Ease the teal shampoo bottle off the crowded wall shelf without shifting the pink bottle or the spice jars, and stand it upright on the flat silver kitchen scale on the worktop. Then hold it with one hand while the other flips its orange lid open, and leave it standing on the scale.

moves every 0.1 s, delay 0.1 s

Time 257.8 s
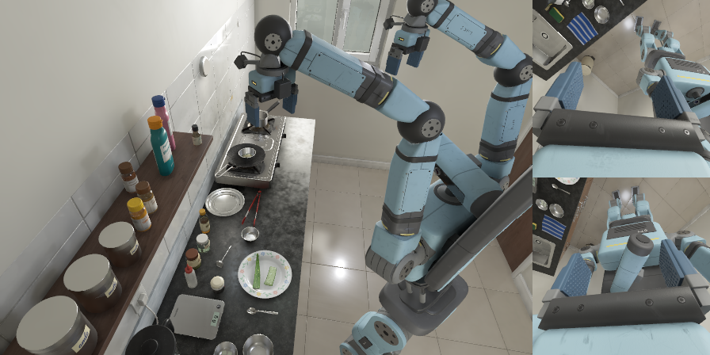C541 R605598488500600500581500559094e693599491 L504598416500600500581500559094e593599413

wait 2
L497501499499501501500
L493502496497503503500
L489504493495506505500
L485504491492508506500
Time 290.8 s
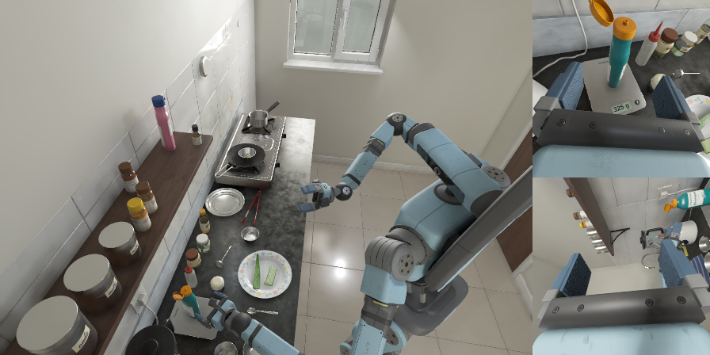C541 R537728474404500472500600500094e645687552 L446791393422534553556500583094e566773315

hold
hold
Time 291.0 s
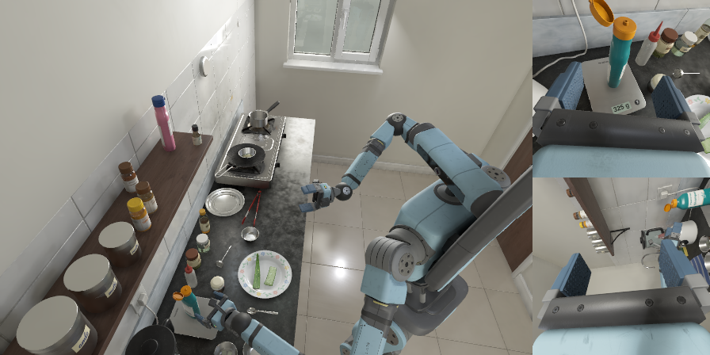C541 R537728474404500472500600500094e645687552 L446791393422534553556500583094e566773315

done
